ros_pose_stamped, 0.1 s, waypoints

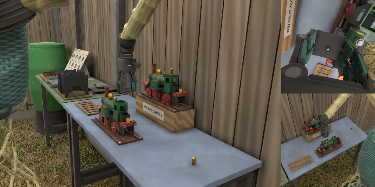R 658 -49 194, 1 0 -100, -98 19 -1, 57. Base. Camera -166 -903 484, 71 65 -26, 68 -73 2
pose: {position: {x: 0.6579, y: -0.0490, z: 0.1943}, orientation: {x: -0.637, y: 0.771, z: -0.001, w: 0.003}}
gripper: {position: 0.0571}
base: {forward: 0.0000, left: 0.0000, turn_left: 0.000}

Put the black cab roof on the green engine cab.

pose: {position: {x: 0.6166, y: -0.0761, z: 0.2125}, orientation: {x: -0.616, y: 0.787, z: -0.001, w: -0.003}}
gripper: {position: 0.0470}
